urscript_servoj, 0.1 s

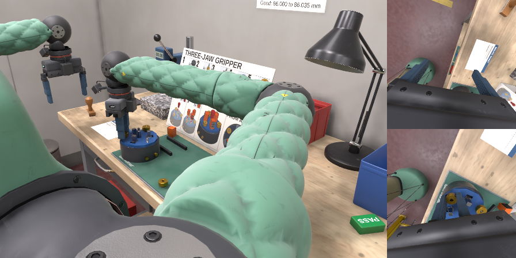R joints 86 -11 -87 85 -95 93 -20, 596 401 83, -1 0 -100, 91 43 -1, 24. L joints 76 92 -68 116 93 -96 -77, 564 628 169, 1 0 -100, 98 -19 1, 105. Torso joints 665. Camera 11 -320 508, 72 55 -41, 61 -80 0
servoj([1.4928, -0.1838, -1.5232, 1.4751, -1.6537, 1.6220, -0.3551]) # right
rq_move(200) # right
servoj([1.3293, 1.6125, -1.1940, 2.0220, 1.6261, -1.6785, -1.3433]) # left
rq_move(12) # left
set_torso([0.665])

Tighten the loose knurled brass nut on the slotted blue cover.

servoj([1.4871, -0.1846, -1.5174, 1.4745, -1.6608, 1.6333, 0.1415]) # right
rq_move(255) # right
